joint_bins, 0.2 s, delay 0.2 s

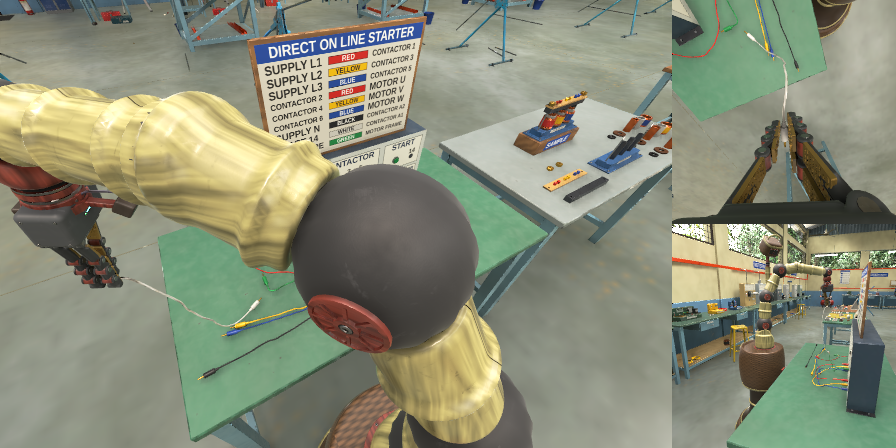R joints -39 5 14 77 6 76 -35, 470 397 385, 5 16 -99, -96 28 0, 12. Torso joints 170. Base. Head -25 46. Camera 48 161 802, 63 -30 -72, -43 -90 0

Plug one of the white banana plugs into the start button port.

145 120 122 128 128 143 127 12 128 128 128 128 128 128
